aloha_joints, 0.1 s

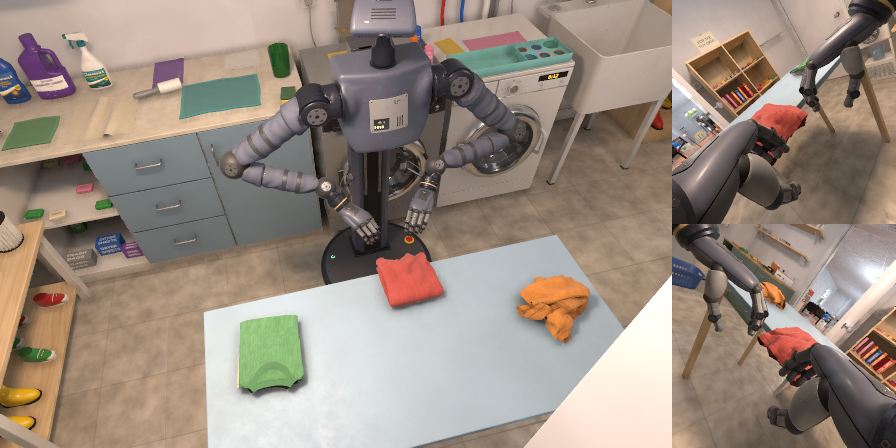R joints -6 62 -63 135 -35 -35 73, 280 -109 22, 24 27 -93, 78 52 35, 44, tips 15 18 124, 21 77 126, 4 77 126, -13 77 122, -28 79 109. L joints 7 49 -76 134 -31 -47 67, 282 37 22, 24 -28 -93, -77 54 -36, 43, tips 15 -18 125, 21 -76 126, 4 -76 125, -12 -76 122, -27 -78 110. Torso joints 730. Base. Camera 1254 -384 1237, -65 11 -75, 23 97 -6
[0.125, 0.855, -1.334, 2.333, -0.532, -0.823, 1.161, 0.45, 0.015, -0.018, 0.125, 0.021, -0.076, 0.126, 0.004, -0.076, 0.125, -0.012, -0.076, 0.122, -0.027, -0.078, 0.110, -0.102, 1.079, -1.091, 2.365, -0.608, -0.619, 1.278, 0.46, 0.015, 0.018, 0.124, 0.021, 0.077, 0.126, 0.004, 0.077, 0.126, -0.013, 0.077, 0.122, -0.028, 0.079, 0.109, 0.730, 0.000, 0.000, 0.000]

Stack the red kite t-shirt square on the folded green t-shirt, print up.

[0.026, 0.845, -1.298, 2.277, -0.801, -0.757, 1.315, 0.52, 0.015, -0.013, 0.125, 0.021, -0.080, 0.126, 0.004, -0.081, 0.125, -0.012, -0.081, 0.122, -0.027, -0.084, 0.110, -0.245, 1.035, -0.997, 2.308, -0.914, -0.566, 1.466, 0.53, 0.015, 0.013, 0.124, 0.021, 0.081, 0.126, 0.004, 0.081, 0.126, -0.013, 0.082, 0.122, -0.027, 0.082, 0.109, 0.730, 0.000, 0.000, 0.000]
